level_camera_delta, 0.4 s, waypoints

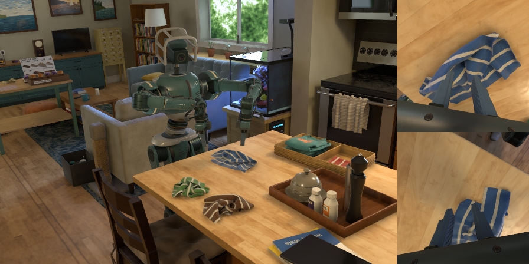R 0 743 1921, 10 99 -4, 27 1 96, 30. L 194 739 1900, -13 99 0, -11 -1 -99, 30. Base. Camera 843, -2 33 94, 100 5 0

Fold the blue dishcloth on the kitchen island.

R513524523503553501500 L471522483498541496500 B500500500
